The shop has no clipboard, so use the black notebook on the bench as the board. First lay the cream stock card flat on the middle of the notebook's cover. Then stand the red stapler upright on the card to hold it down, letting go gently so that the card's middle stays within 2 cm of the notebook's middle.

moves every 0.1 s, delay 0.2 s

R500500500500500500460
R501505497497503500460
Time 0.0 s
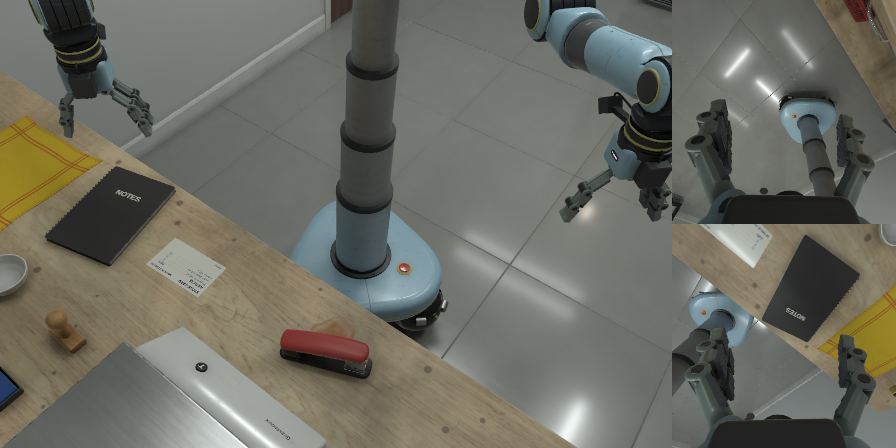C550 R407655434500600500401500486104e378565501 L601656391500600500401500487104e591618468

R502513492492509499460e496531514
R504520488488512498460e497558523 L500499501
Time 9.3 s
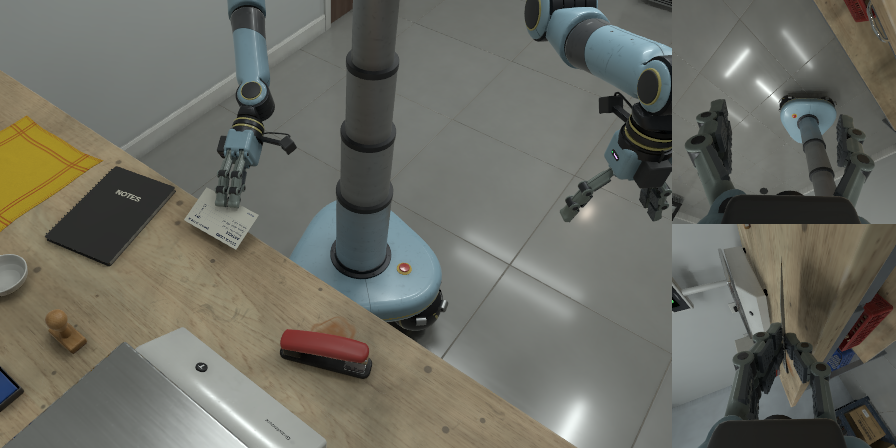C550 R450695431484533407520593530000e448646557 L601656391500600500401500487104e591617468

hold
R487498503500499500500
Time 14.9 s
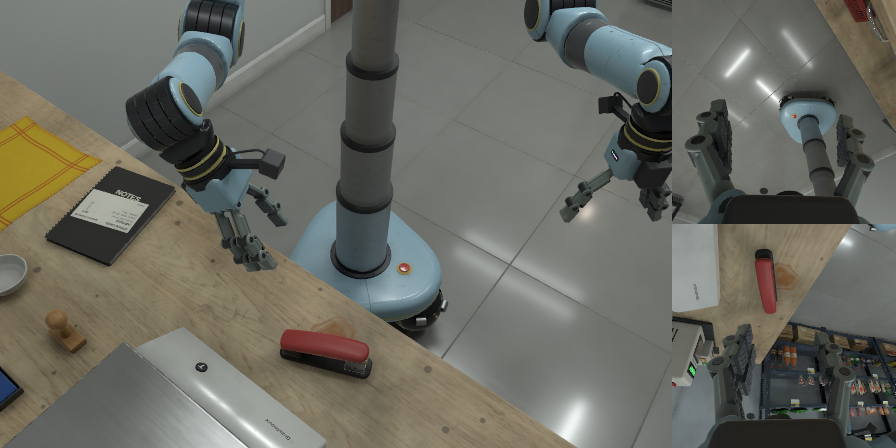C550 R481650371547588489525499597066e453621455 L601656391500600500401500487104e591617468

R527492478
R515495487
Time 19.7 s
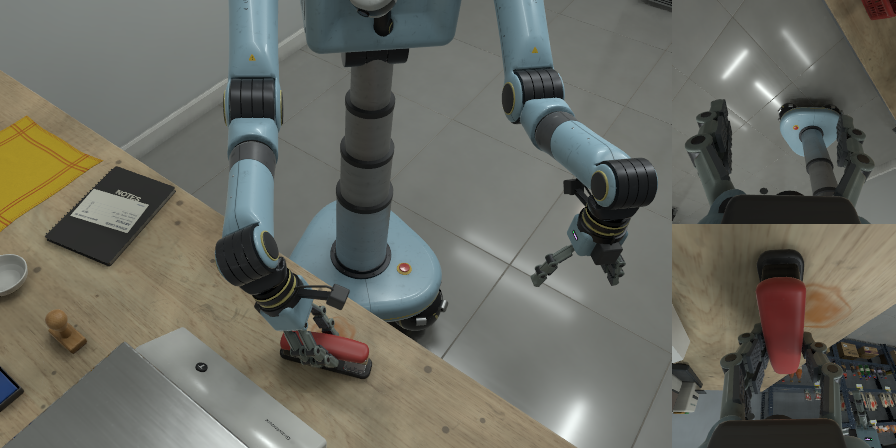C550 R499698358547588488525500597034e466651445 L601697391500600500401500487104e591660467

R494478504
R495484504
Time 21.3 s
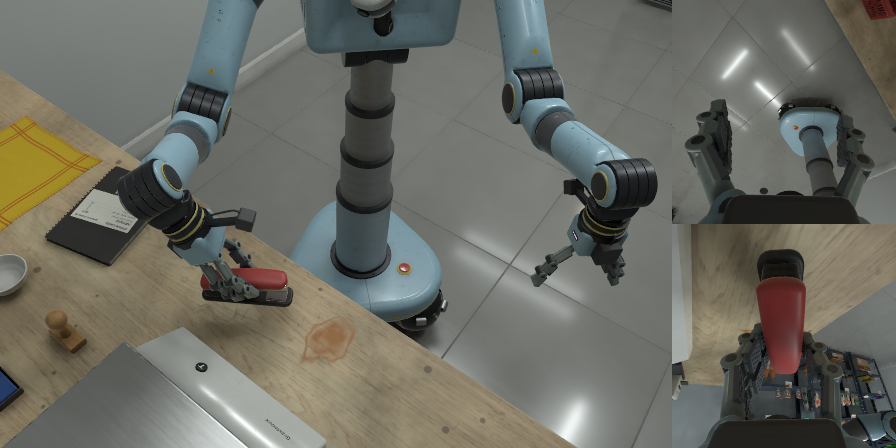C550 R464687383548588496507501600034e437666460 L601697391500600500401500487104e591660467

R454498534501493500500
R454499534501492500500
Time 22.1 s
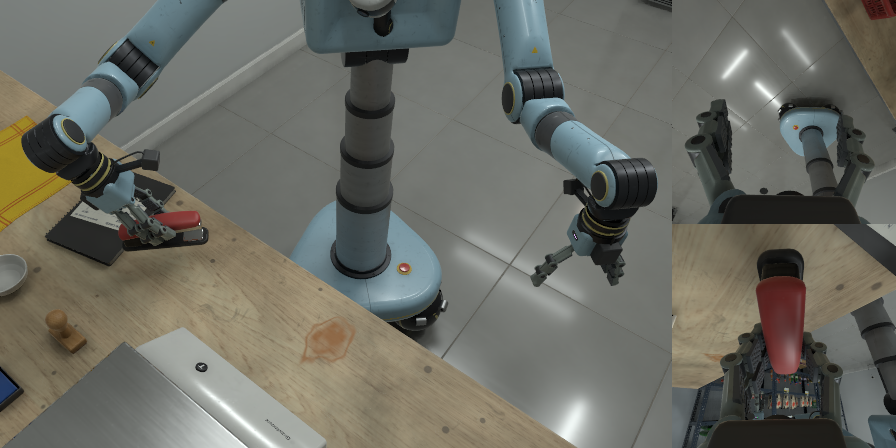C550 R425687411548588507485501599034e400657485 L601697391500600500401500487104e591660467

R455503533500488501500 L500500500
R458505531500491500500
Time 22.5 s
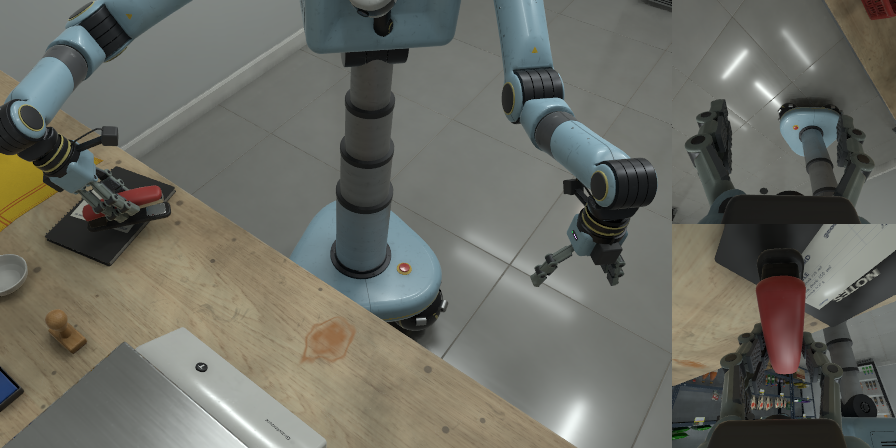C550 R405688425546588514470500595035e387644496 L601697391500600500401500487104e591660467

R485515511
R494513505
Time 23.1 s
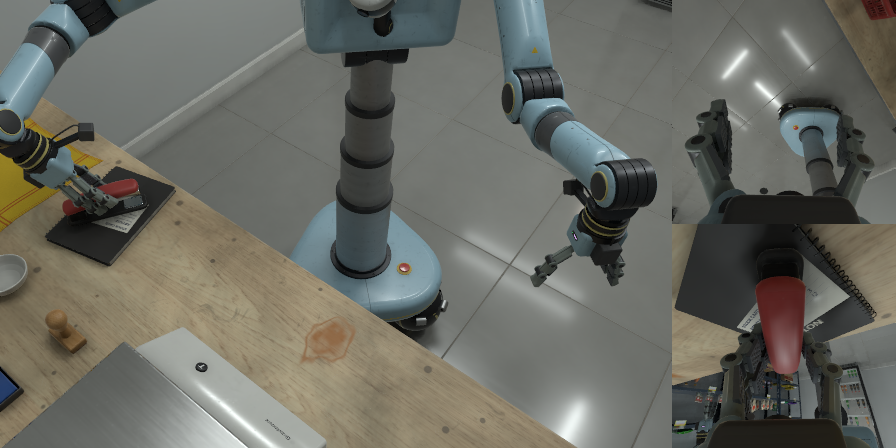C550 R393696434545588517465500594035e382637503 L601697391500600500401500487104e591660467

hold
R500501500500500500527
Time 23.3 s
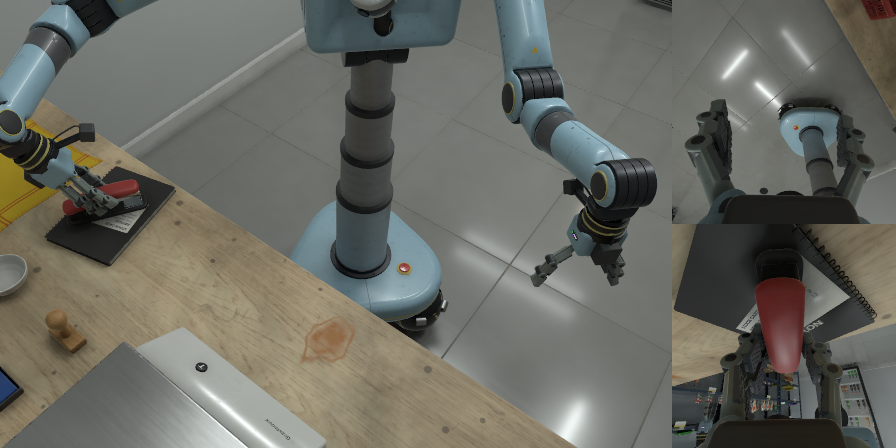C550 R393696434545588517465500594035e382638503 L601697391500600500401500487104e591660467

hold
R500500500
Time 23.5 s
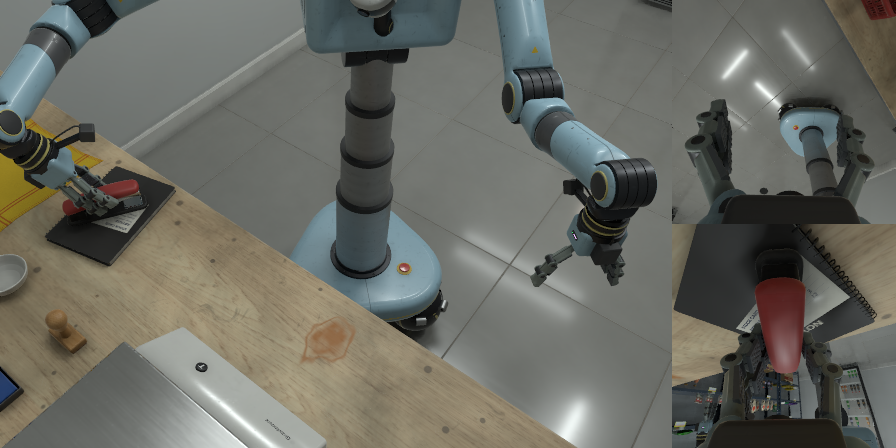C550 R393696434545588517465500594034e383638503 L601697391500600500401500487104e591660467

R500498501
R500496501
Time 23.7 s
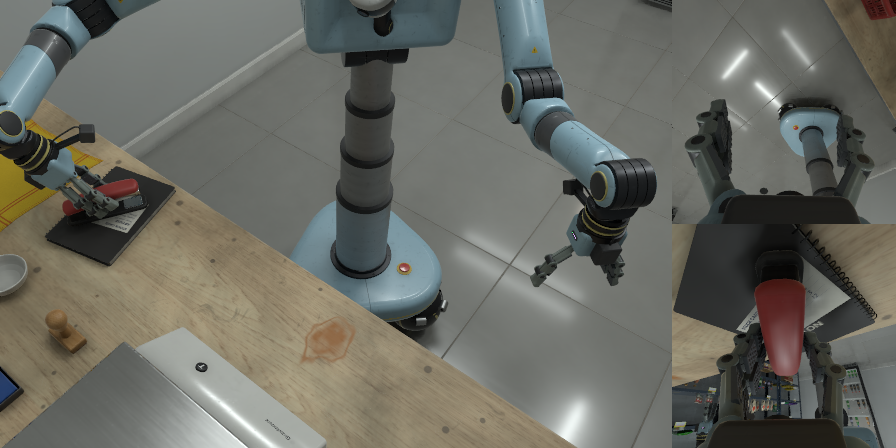C550 R392696434545588517465500594050e383638502 L601697391500600500401500487104e591660467

R501488500
R502478499
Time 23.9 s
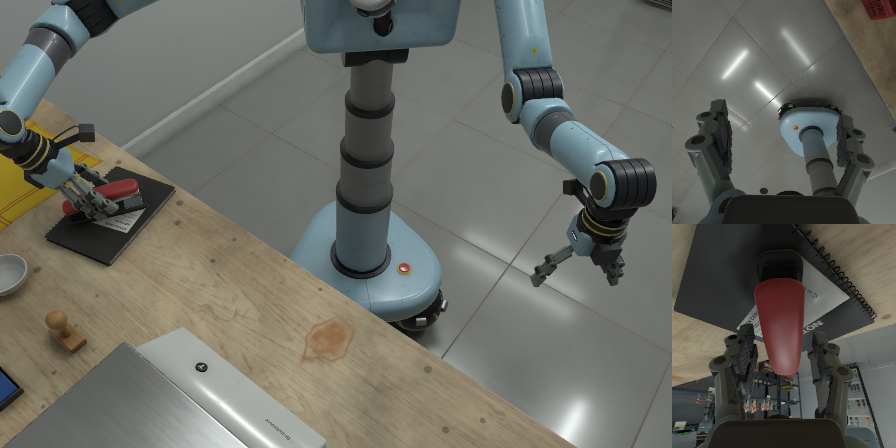C550 R392696435545588517465500594062e382638503 L601697391500600500401500487104e591660467

R504469498500500499500
R508463497499500498500
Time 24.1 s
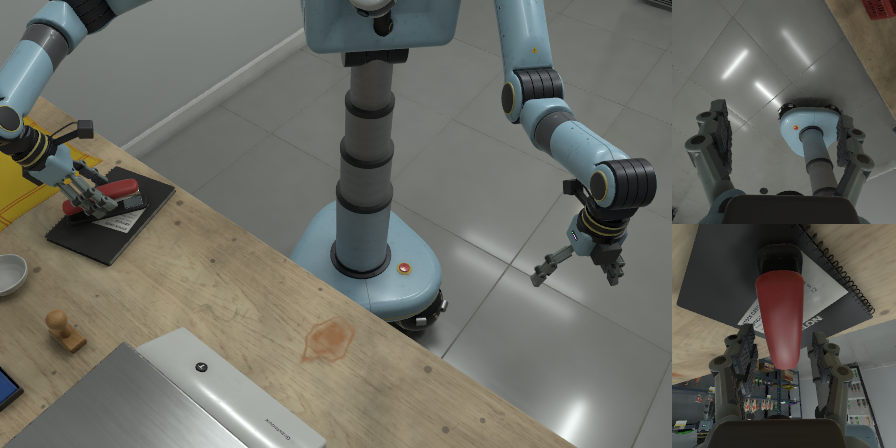C550 R393693434545588517465500594062e382636503 L601697391500600500401500487104e591660467

R518463492498500496500
R528467488497500494500
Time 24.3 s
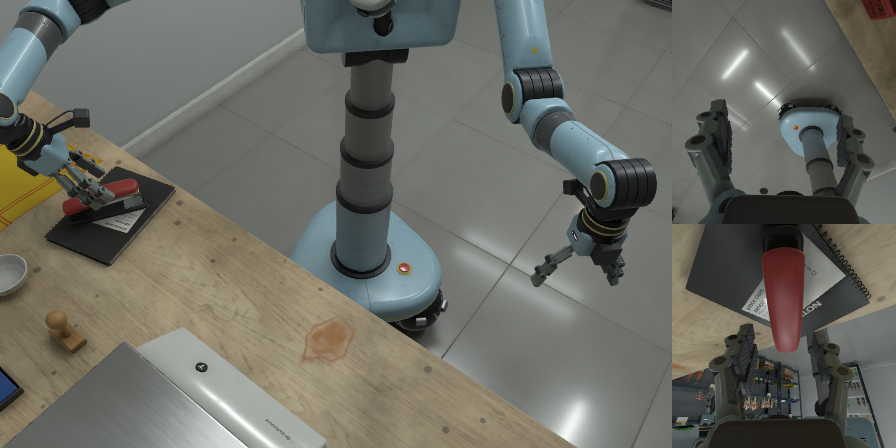C550 R394686434546587517465501594062e380631503 L601697391500600500401500487104e591660467

R536475484497500493500
R539482482498500494500
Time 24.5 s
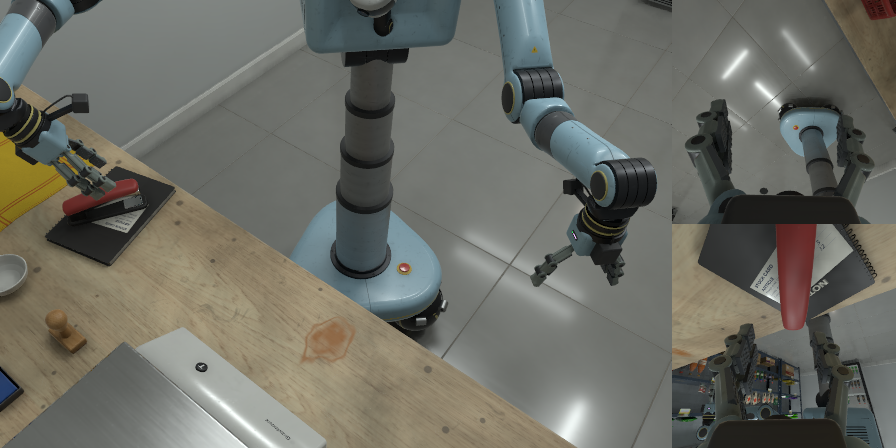C550 R398678432548586515465503594062e379626503 L601697391500600500401500487104e591660467

R539488482498500495500
R536492484499500496500
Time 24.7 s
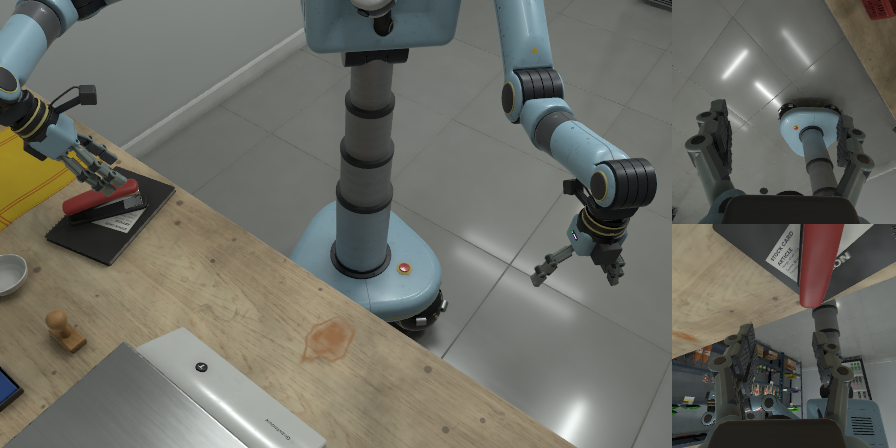C550 R406673428552584513465507593062e380628501 L601697391500600500401500487104e591660467

R529495488499500497500
R521497491499500498500
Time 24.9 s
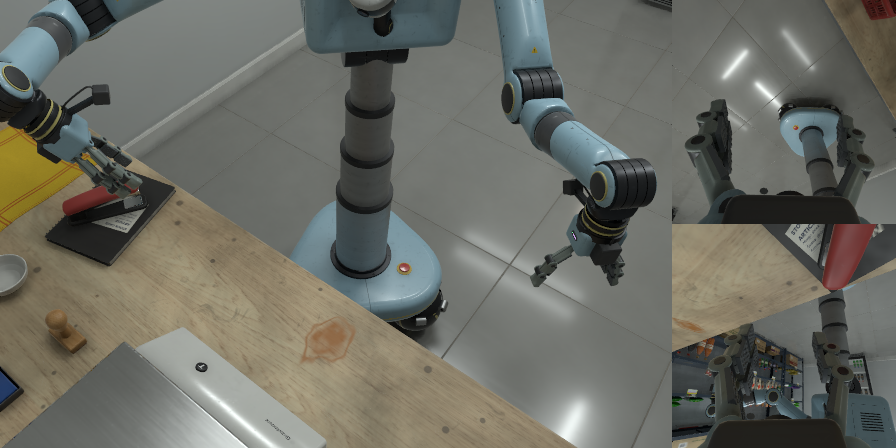C550 R414670425554583512465509593062e383636497 L601697391500600500401500487104e591660467

R511498495
R504499498
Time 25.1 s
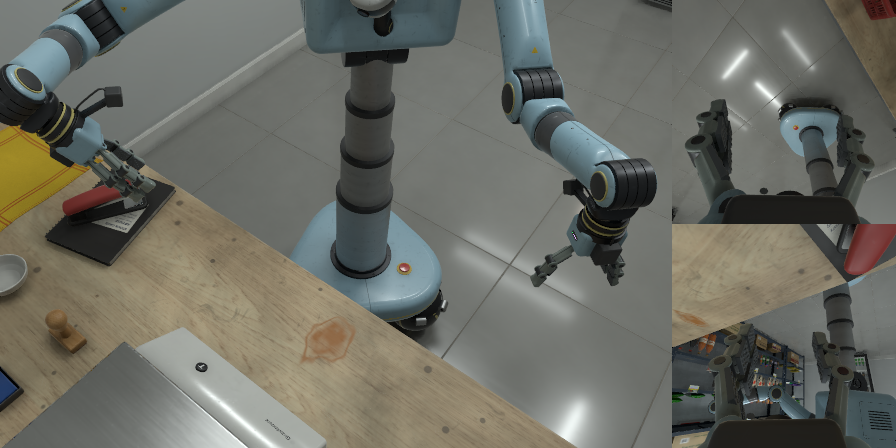C550 R420670422556582512465510593062e387642493 L601697391500600500401500487104e591660467

hold
hold
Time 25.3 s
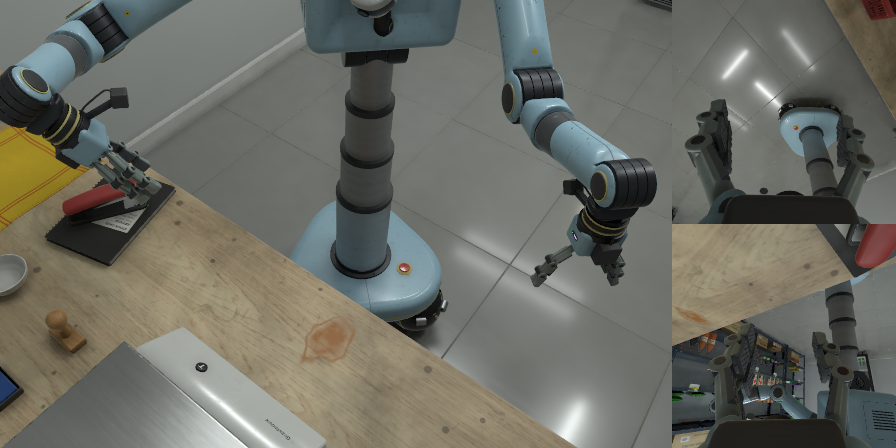C550 R421669421556582512465510593062e389644491 L601697391500600500401500487104e591660467

hold
hold
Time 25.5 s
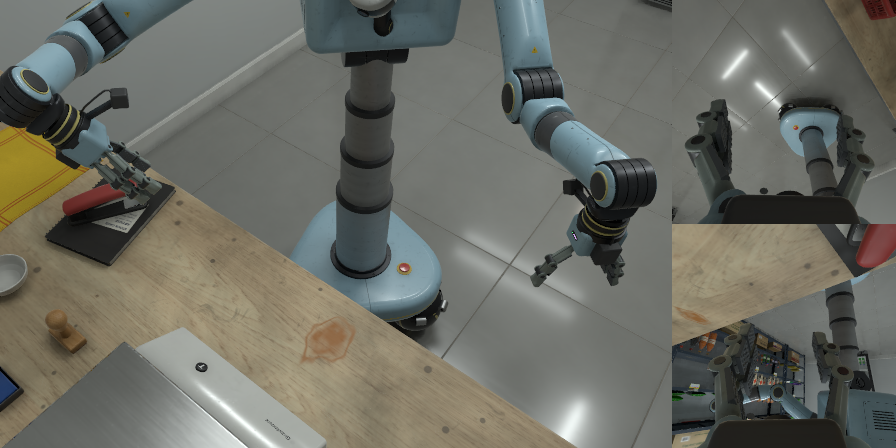C550 R422669421556582512465510593062e389644491 L601697391500600500401500487104e591660467

hold
hold
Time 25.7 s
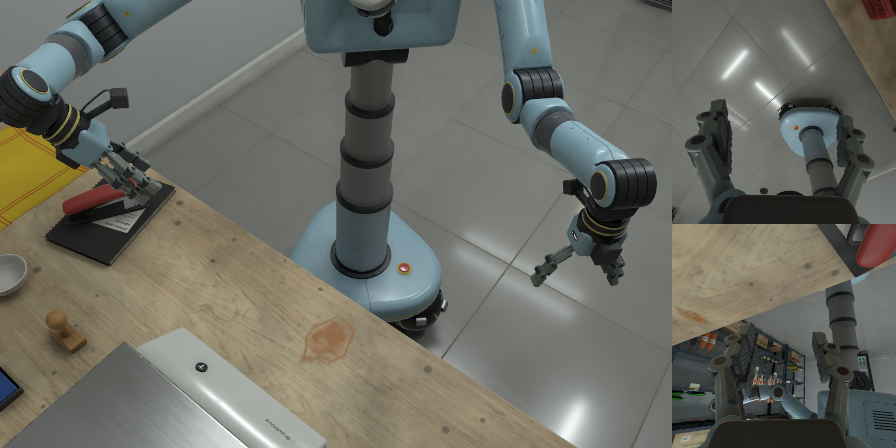C550 R422669421556582512465510593062e389644491 L601697391500600500401500487104e591660467

hold
hold
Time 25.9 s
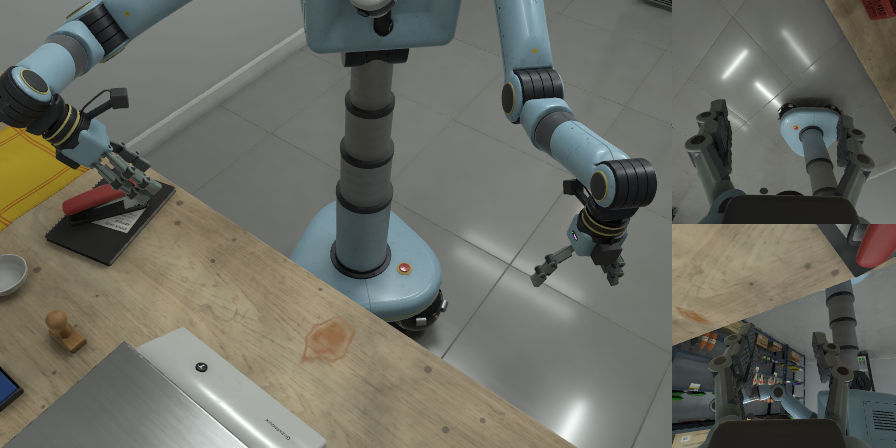C550 R422669421556582512465510593062e389644491 L601697391500600500401500487104e591660467

hold
hold
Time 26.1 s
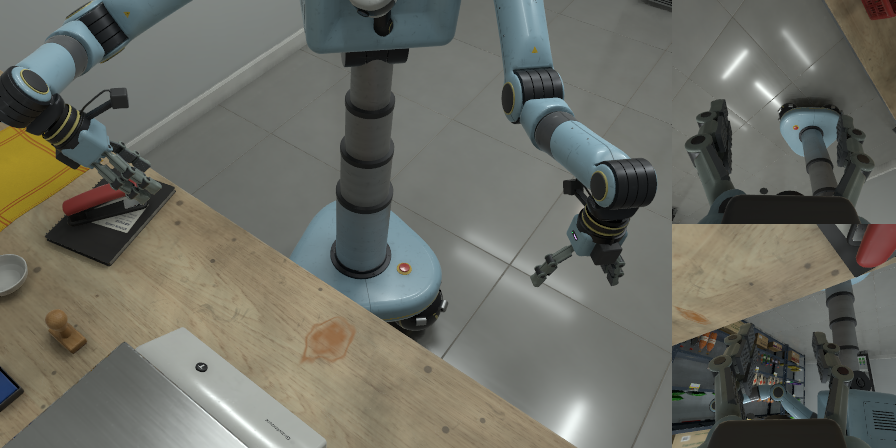C550 R422669421556582512465510593062e389644491 L601697391500600500401500487104e591660467

done
